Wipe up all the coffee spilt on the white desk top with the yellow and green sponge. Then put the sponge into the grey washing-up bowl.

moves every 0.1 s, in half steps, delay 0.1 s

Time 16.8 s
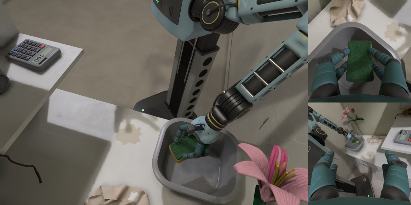C554 R452577430542539418411534471112t519434631i519566631m481566631r481434631e450613522 L538653311456588480458500591041t519528632i519471632m481469631r481533631e590536342

L557616481500488497500
L549610486
L541598490498494499500
L531576495
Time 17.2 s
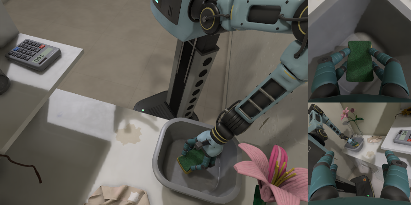C554 R452577430542539418411534471112t519434631i519566631m481566631r481434631e450613522 L546671308458588478453500588041t519528632i519471632m481469631r481533631e585548331

L518556498
L510532500
hold
hold
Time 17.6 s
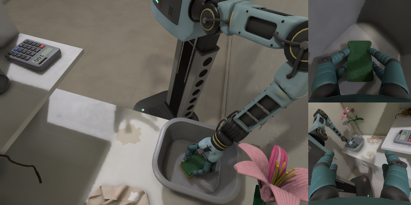C554 R452577430542539418411534471112t519434631i519566631m481566631r481434631e450613522 L548678308458588477453500588041t519528632i519471632m481469631r481533631e585555328

L502500501
hold
hold
Lt500501501i500500501m500501501r500498501
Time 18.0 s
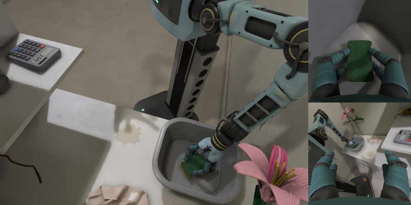C554 R452577430542539418411534471112t519434631i519566631m481566631r481434631e450613522 L548678308458588477453500588041t519528632i519471632m481469631r481533631e585555328

Lt500516503i500485503m500487503r500512503
Lt500531501i500469501m500472501r500527501
Lt500532498i500467498m500469498r500530498
Lt500523496i500475496r500523497
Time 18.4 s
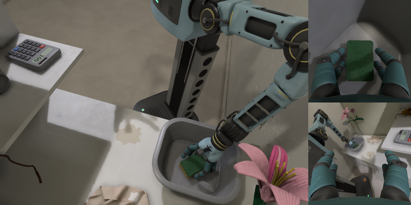C554 R452577430542539418411534471112t519434631i519566631m481566631r481434631e450613522 L548678308458588477453500588093t519556634i519447634m481446634r481554634e585555328

Li500487497
Lt500504499m500495499
Lt500501500
hold
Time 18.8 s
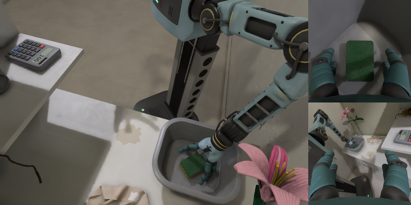C554 R452577430542539418411534471112t519434631i519566631m481566631r481434631e450613522 L548678308458588477453500588112t519566631i519434631m481434631r481566631e585555328

hold
L502490501
L503472502
L505448503
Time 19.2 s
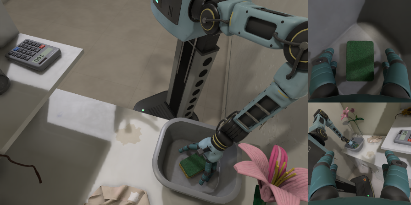C554 R452577430542539418411534471112t519434631i519566631m481566631r481434631e450613522 L549677308458588477453500588112t519566631i519433631m481434631r481566631e585554328

L508424503e508430537
L511404505
L517388504
L520382507
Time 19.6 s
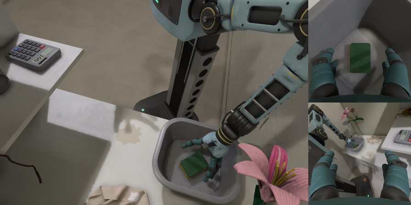C554 R452577430542539418411534471112t519434631i519566631m481566631r481434631e450613522 L550663308458588477452500588112t519566631i519434631m481434631r481566631e586541336

L520384507
L516400509
L511424508
L508450506e465460532
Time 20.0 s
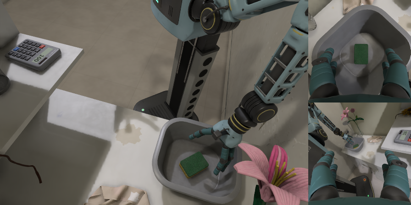C554 R452577430542539418411534471112t519434631i519566631m481566631r481434631e450613522 L553646309459588477452501588112t519566631i519434631m481434631r481566631e577525345

hold
hold
L503496502
hold
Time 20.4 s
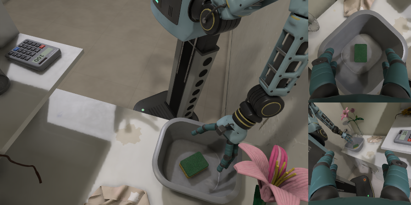C554 R452577430542539418411534471112t519434631i519566631m481566631r481434631e450613522 L554643309458588477452500588112t519566631i519434631m481434631r481566631e575523348

hold
hold
hold
hold
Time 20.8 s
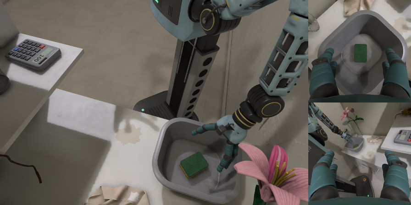C554 R452577430542539418411534471112t519434631i519566631m481566631r481434631e450613522 L553643309458588477453500588112t519566631i519434631m481434631r481566631e575522348

hold
hold
hold
hold
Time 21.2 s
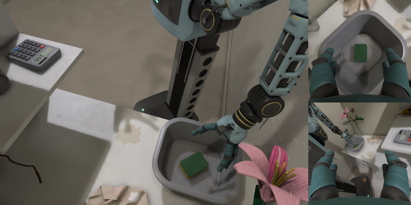C554 R452577430542539418411534471112t519434631i519566631m481566631r481434631e450613522 L553643309458588477453500588112t519566631i519434631m481434631r481566631e575522348

hold
hold
hold
hold
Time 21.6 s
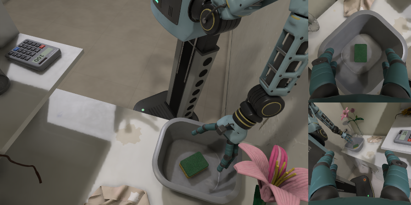C554 R452577430542539418411534471112t519434631i519566631m481566631r481434631e450613522 L554643309458588477453500588112t519566631i519434631m481434631r481566631e575523348

hold
hold
hold
hold
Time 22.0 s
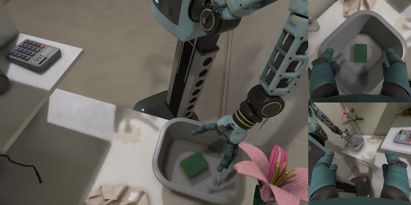C554 R452577430542539418411534471112t519434631i519566631m481566631r481434631e450613522 L553643309458588477453500588112t519566631i519434631m481434631r481566631e575523348

done
